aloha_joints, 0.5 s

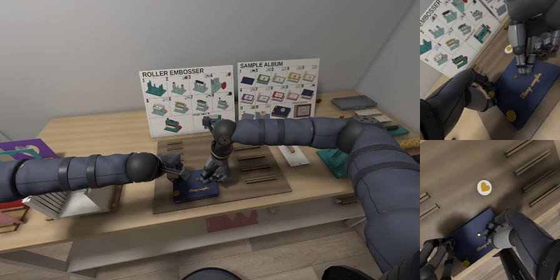R joints 78 36 -94 107 83 -76 143, 446 -47 49, -23 68 -70, 23 -66 -71, 0, tips 16 42 124, 24 52 125, 5 48 122, -10 41 60, -21 40 55. L joints 80 37 -101 120 38 -65 74, 474 52 50, -1 -1 -100, -93 38 1, 14, tips 14 -32 125, 24 -60 126, 7 -62 126, -10 -40 66, -22 -39 59. Torso joints 662. Base. Head -10 46. Camera 129 -13 575, 69 -12 -72, -17 -98 0
[1.388, 0.643, -1.765, 2.089, 0.668, -1.134, 1.299, 0.15, 0.014, -0.032, 0.125, 0.024, -0.060, 0.126, 0.007, -0.062, 0.126, -0.010, -0.040, 0.066, -0.022, -0.039, 0.059, 1.361, 0.626, -1.635, 1.874, 1.443, -1.324, 2.492, 0.00, 0.016, 0.042, 0.124, 0.024, 0.052, 0.125, 0.005, 0.048, 0.122, -0.010, 0.041, 0.060, -0.021, 0.040, 0.055, 0.662, 0.000, 0.000, 0.000, -0.175, 0.799]

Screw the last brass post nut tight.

[1.340, 0.523, -1.718, 2.075, 0.622, -1.475, 1.657, 0.00, 0.016, -0.045, 0.121, 0.023, -0.055, 0.124, 0.007, -0.057, 0.124, -0.010, -0.040, 0.063, -0.021, -0.039, 0.056, 1.356, 0.628, -1.637, 1.872, 1.443, -1.318, 2.487, 0.00, 0.016, 0.046, 0.122, 0.023, 0.050, 0.124, 0.006, 0.051, 0.125, -0.010, 0.041, 0.060, -0.021, 0.040, 0.054, 0.661, 0.000, 0.000, 0.000, -0.176, 0.799]
